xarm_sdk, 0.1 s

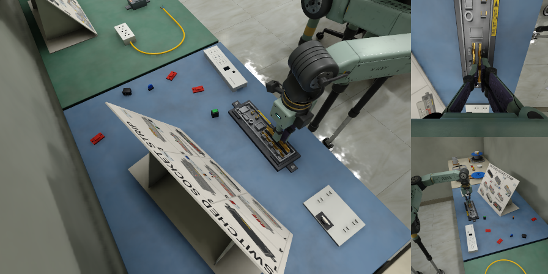R 539 362 62, 0 -1 -100, -97 -24 0, 4. Base. Camera 825 627 632, -14 -49 -86, -95 31 -2
arm.set_servo_cartesian([539.4, 361.6, 62.0, 180.0, -0.5, -76.0])
arm.set_gripper_position(30)
base.move(0.0, 0.0, 0.0)

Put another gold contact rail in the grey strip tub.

arm.set_servo_cartesian([539.5, 361.9, 59.0, 180.1, -0.4, -76.0])
arm.set_gripper_position(0)
